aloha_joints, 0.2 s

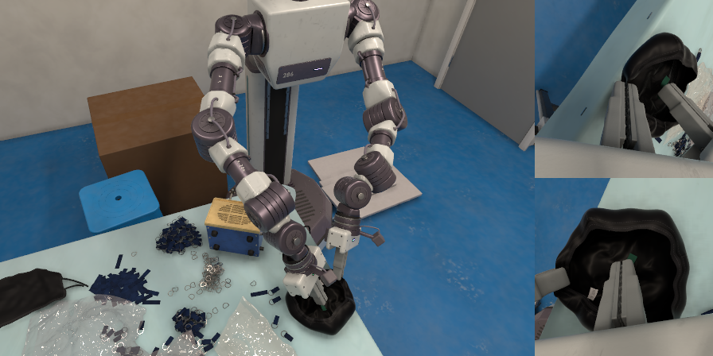R joints 76 30 -81 50 -54 1 -113, 728 -221 13, 40 32 -86, 62 -78 0, 1. L joints 61 -8 -58 49 -42 -43 -46, 687 -159 9, 51 -34 -79, 37 -74 56, 2. Torso joints 604. Camera 1033 -506 818, -65 28 -71, 38 93 2
[1.062, -0.139, -1.018, 0.847, -0.729, -0.745, -0.811, 0.02, 1.320, 0.519, -1.414, 0.865, -0.949, 0.016, -1.973, 0.01, 0.604]

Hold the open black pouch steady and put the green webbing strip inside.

[1.063, -0.139, -1.018, 0.847, -0.729, -0.745, -0.812, 0.00, 1.319, 0.520, -1.413, 0.864, -0.949, 0.017, -1.973, 0.21, 0.604]
